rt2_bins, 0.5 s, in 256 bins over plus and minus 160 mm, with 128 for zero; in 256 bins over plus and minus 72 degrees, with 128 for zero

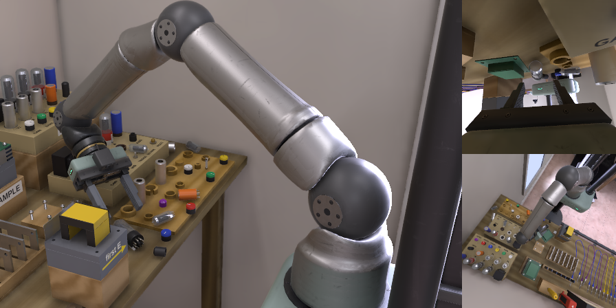R 476 -90 55, -71 40 -57, -49 -87 0, 59. Camera -54 745 660, 31 -84 -44, -93 -36 3

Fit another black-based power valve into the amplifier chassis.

0 128 128 128 128 128 128 156
